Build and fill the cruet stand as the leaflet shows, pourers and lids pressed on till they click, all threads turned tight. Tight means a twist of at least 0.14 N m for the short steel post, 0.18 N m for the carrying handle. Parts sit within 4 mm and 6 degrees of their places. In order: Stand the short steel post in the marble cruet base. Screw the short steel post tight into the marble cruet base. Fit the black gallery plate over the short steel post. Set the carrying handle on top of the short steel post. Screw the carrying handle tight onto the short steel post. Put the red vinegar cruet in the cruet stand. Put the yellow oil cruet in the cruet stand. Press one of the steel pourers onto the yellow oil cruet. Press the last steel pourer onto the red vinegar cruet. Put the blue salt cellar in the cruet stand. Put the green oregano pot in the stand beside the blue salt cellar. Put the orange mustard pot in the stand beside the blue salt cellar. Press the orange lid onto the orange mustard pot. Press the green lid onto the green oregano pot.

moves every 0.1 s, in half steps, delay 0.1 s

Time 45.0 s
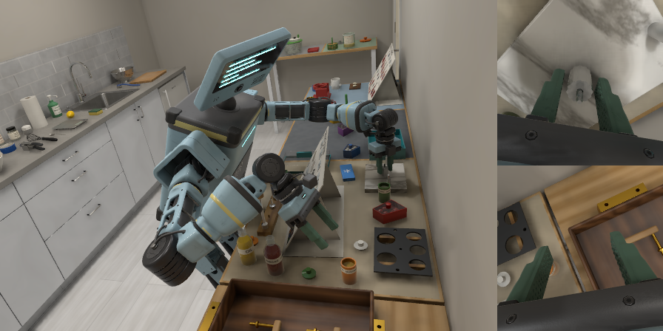C527 R525643429555577468450500414064e431636421 L605694580500600499599500515028e554642638

L500500500498612498500
L500500500498612498500
L500500500498612500500
L500500500498612500500
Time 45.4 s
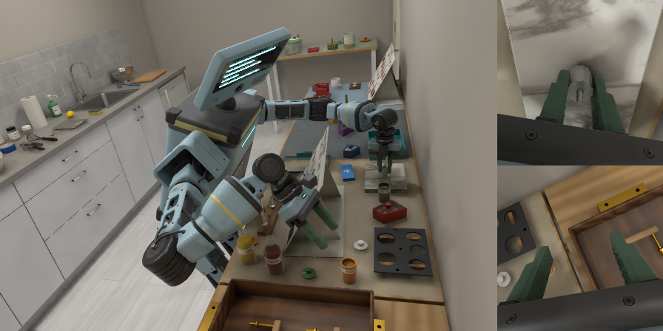C527 R525643429555577468450500414064e431636421 L605694580500600498578499437024e554641638

L500500500498612498500
L500500500498612498500
L500500500498612498500
L500500500498612500500
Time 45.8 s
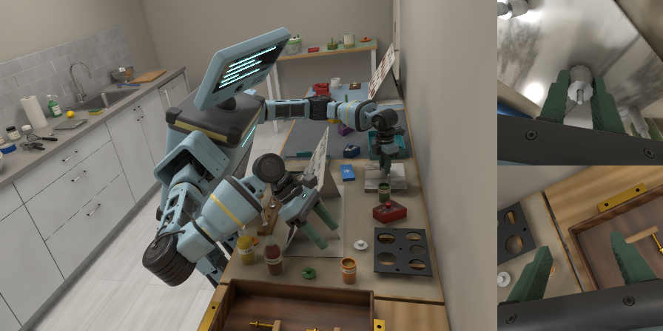C527 R525643429555577468450500414064e431636421 L605694580500600499507499400024e554639638

L500500500496606500500
L500500500496580500500
L500500500498554500500
L500500500498540500500
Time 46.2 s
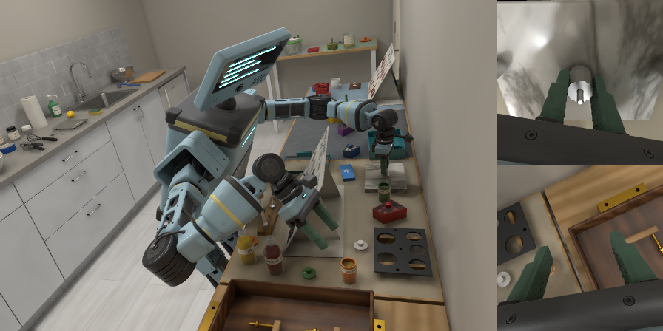C527 R525643429555577468450500414064e431636421 L605694580500600499443500418024e554639638

L500500500498538500500
L500500500498538500500
L500500500498542500500
L500500500498566502500
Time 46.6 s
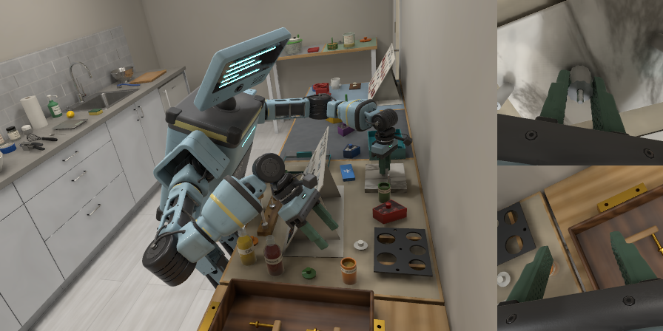C527 R525643429555577468450500414064e431636421 L605694580501600499422500438024e554638638

L500500500498594502500
L500500500498608500500
L500500500496606500500
L500500500498582502500
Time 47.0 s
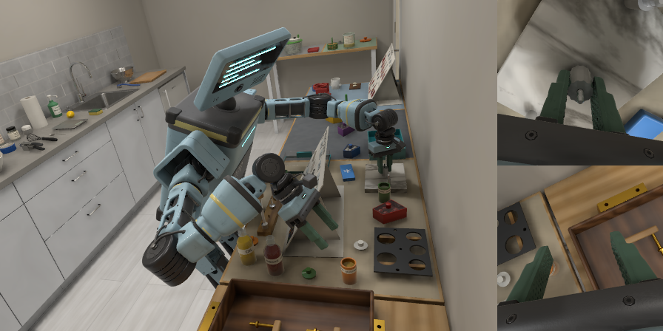C527 R525643429555577468450500414064e431636421 L605694580501600499400501501024e554638638

L500500500500554502500
L500500500500540500500
L500500500500538500500
L500500500500536500500
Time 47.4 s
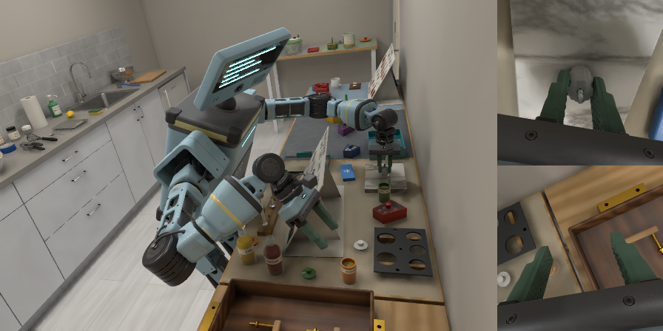C527 R525643429555577468450500414064e431636421 L605694580501600498409501541024e554637638

L500500500500542500500
L500500500498568500500
L500500500498594500500
L500500500498608500500
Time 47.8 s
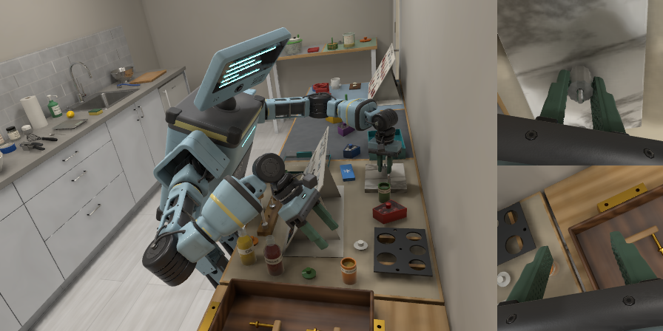C527 R525643429555577468450500414064e431636421 L605694580500600498434501575024e555637638

L500500500498612500500
L500500500498612500500
L500500500498606500500
L500500500498580500500
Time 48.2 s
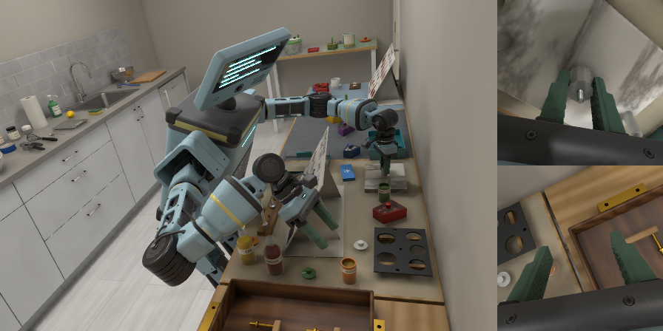C527 R525643429555577468450500414064e431636421 L605694580500600499509501600024e555636638

L500500500496554500500
L500500500496540500500
L500500500498538500500
L500500500498538500500
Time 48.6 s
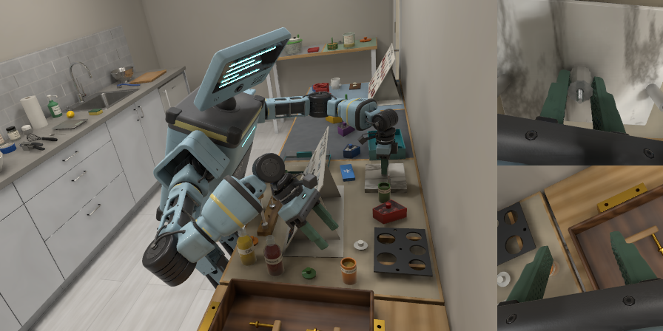C527 R525643429555577468450500414064e431636421 L605694580500600499548501588024e555636638

L500500500498534500500
L500500500498520500500
hold
hold
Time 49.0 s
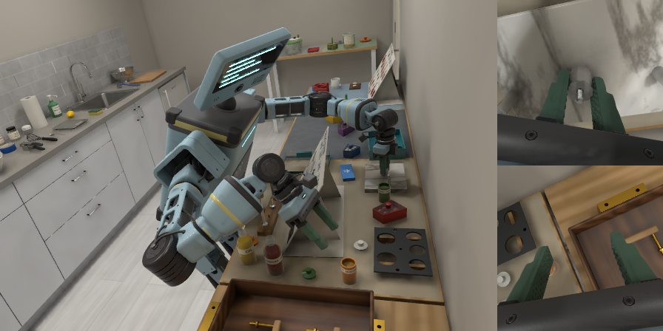C527 R525643429555577468450500414064e431636421 L605694580500600499564500577024e555636638

L500500500500454502511e500494500
L500500500500408502500
L500500500500390500500
L500502500500390500500
